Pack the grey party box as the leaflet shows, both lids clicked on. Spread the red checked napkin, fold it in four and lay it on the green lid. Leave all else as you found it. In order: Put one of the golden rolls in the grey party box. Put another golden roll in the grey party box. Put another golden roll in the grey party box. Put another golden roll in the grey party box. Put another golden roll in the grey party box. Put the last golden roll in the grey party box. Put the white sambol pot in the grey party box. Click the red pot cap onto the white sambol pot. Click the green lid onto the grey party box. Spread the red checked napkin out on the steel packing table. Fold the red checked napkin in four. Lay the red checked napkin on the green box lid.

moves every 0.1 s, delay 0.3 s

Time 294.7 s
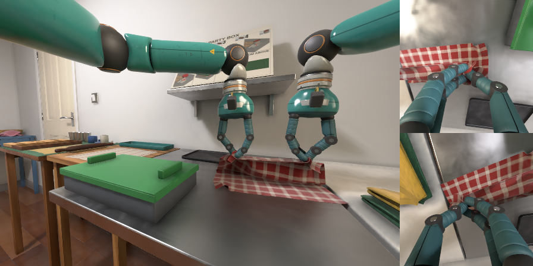C504 R562518329495600502414495551000t500494645i512505647m488499646e605459265 L523519337505600498407505538000t500507646i512495647m488495648e446457330 E524504

R495523487 L494523488
R497520491 L496519491
R498516494 L498516495
R499509497 L499509497
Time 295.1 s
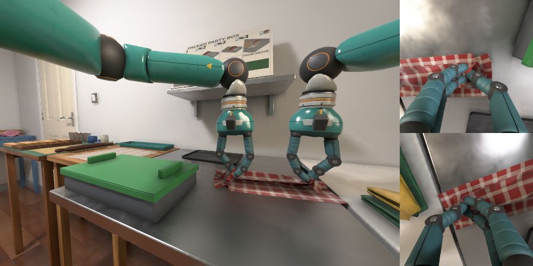C504 R560529324496600503414495551000t500494645i512505647m488499646e607464264 L522529332505600498407505538000t500507646i512495647m488495648e445462330 E524504

hold
R500501500
hold
hold
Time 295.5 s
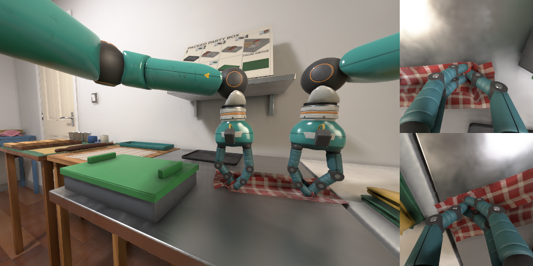C504 R559534322496600503414495551000t500494645i512505647m488499646e608467263 L521534330505600498408505538000t500507646i512495647m488495648e444465331 E524504

hold
R501492501e499493501 L500492502
R501482503e499488500 L501482503
R502472504e498485500 L502472504
R502467506e497483500 L503466506
R503467508 L504467509
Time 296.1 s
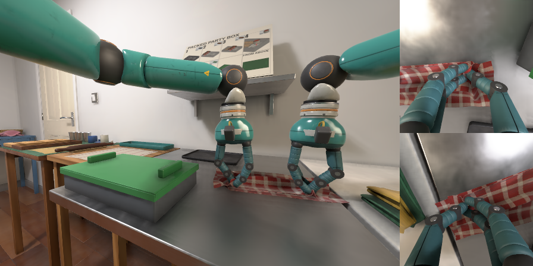C504 R560532323496600503414495551000t500494645i512505647m488499646e608466263 L521532331505600498407505538000t500507646i512495647m488495648e443464331 E524504

R504468511 L505468513
R506469515 L507471517500501500500
R507473519 L509476521
R508479523 L510481525
